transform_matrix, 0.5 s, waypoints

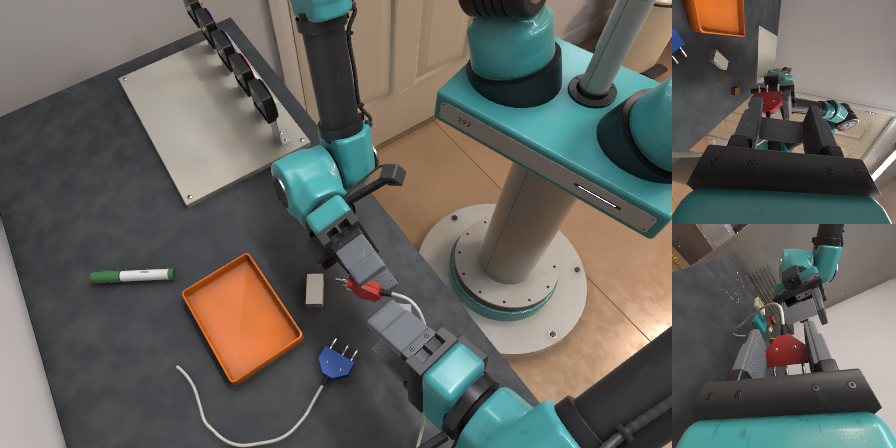R 616 -14 163, 31 94 11, 21 -18 96, 47. L 667 50 194, -10 -98 -17, -8 -16 98, 50. Camera 810 152 720, -34 -39 -86, -67 74 -7
right matrix: -0.927 0.211 0.310 0.616 0.275 -0.178 0.945 -0.014 0.255 0.961 0.107 0.163; gripper: 0.047
left matrix: 0.992 -0.081 -0.098 0.667 -0.110 -0.165 -0.980 0.050 0.063 0.983 -0.172 0.194; gripper: 0.050

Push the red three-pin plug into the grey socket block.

right matrix: -0.990 -0.064 0.122 0.619 0.131 -0.159 0.978 -0.009 -0.043 0.985 0.166 0.173; gripper: 0.037
left matrix: 0.991 -0.084 -0.100 0.666 -0.113 -0.170 -0.979 0.043 0.066 0.982 -0.178 0.193; gripper: 0.040
